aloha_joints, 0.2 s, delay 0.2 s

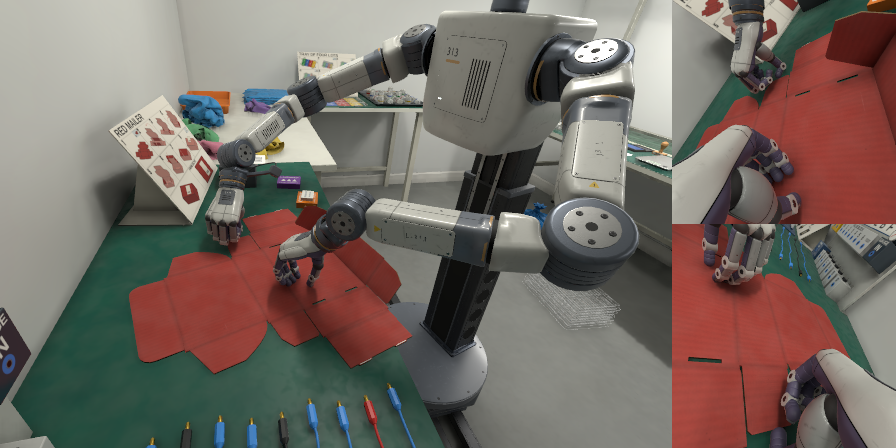R joints 57 37 -78 70 93 -38 -38, 623 -154 -1, 4 5 -100, 54 84 7, 7, tips 14 16 107, 19 31 83, 6 44 74, -10 40 66, -22 39 60. L joints 53 35 -76 93 60 -46 -1, 532 49 18, 0 0 -100, -54 84 0, 20, tips 15 -29 125, 21 -65 126, 4 -65 125, -12 -65 122, -28 -67 109. Torso joints 730. Base. Camera 773 556 496, -45 -73 -52, -87 49 6
[0.921, 0.603, -1.333, 1.631, 1.043, -0.811, -0.011, 0.21, 0.015, -0.029, 0.125, 0.021, -0.065, 0.126, 0.004, -0.065, 0.125, -0.012, -0.065, 0.122, -0.028, -0.067, 0.109, 1.002, 0.646, -1.365, 1.229, 1.620, -0.663, -0.666, 0.07, 0.014, 0.016, 0.107, 0.019, 0.031, 0.083, 0.006, 0.044, 0.074, -0.010, 0.040, 0.066, -0.022, 0.039, 0.060, 0.730, 0.000, 0.000, 0.000]

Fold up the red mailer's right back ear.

[0.902, 0.602, -1.340, 1.604, 1.046, -0.780, -0.034, 0.23, 0.012, -0.027, 0.125, 0.021, -0.065, 0.126, 0.004, -0.065, 0.126, -0.012, -0.065, 0.122, -0.028, -0.067, 0.109, 1.042, 0.653, -1.370, 1.284, 1.582, -0.689, -0.580, 0.06, 0.016, 0.017, 0.107, 0.019, 0.031, 0.083, 0.006, 0.044, 0.074, -0.010, 0.040, 0.066, -0.022, 0.039, 0.060, 0.729, 0.000, 0.000, 0.000]
